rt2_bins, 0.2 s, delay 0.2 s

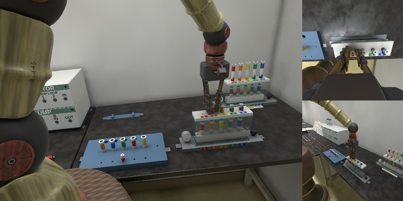R 308 -578 973, 0 0 -100, -29 -96 0, 22. Base. Camera -278 -142 1352, 86 -28 -43, -35 -93 -9

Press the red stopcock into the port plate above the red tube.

0 128 130 142 128 128 128 213 128 128 128
